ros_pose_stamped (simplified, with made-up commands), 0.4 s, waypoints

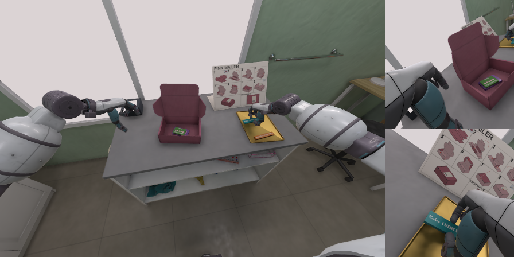R 737 -482 36, 1 1 -100, 100 6 1, 13, tips 25 34 133, 26 80 135, 9 55 79. L 700 234 177, 4 -27 -96, -86 49 -17, 59, tips 21 -4 154, 21 -112 155, 9 -54 93. Base. Head -8 49. Camera 204 -11 635, 65 -9 -75, -14 -99 0
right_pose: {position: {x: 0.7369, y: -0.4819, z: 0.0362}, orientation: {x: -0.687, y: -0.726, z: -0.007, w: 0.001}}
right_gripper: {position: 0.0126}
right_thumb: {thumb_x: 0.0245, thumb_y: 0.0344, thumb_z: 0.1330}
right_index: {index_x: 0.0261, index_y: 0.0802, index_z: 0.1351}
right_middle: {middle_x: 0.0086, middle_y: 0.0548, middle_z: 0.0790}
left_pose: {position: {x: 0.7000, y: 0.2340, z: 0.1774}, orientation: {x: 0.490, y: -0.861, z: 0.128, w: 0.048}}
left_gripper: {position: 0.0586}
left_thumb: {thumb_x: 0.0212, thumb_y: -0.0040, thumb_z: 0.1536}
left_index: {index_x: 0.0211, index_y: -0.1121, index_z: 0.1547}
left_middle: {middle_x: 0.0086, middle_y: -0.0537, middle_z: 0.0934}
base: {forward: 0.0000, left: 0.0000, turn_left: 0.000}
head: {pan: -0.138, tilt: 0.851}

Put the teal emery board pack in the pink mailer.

right_pose: {position: {x: 0.6821, y: -0.3320, z: 0.0666}, orientation: {x: -0.623, y: -0.782, z: -0.006, w: 0.004}}
right_gripper: {position: 0.0000}
right_thumb: {thumb_x: 0.0246, thumb_y: 0.0389, thumb_z: 0.1311}
right_index: {index_x: 0.0271, index_y: 0.0741, index_z: 0.1329}
right_middle: {middle_x: 0.0086, middle_y: 0.0548, middle_z: 0.0789}
left_pose: {position: {x: 0.6998, y: 0.2338, z: 0.1769}, orientation: {x: 0.490, y: -0.861, z: 0.128, w: 0.048}}
left_gripper: {position: 0.0589}
left_thumb: {thumb_x: 0.0209, thumb_y: -0.0037, thumb_z: 0.1535}
left_index: {index_x: 0.0211, index_y: -0.1123, index_z: 0.1547}
left_middle: {middle_x: 0.0084, middle_y: -0.0535, middle_z: 0.0939}
base: {forward: -0.0001, left: -0.0001, turn_left: 0.000}
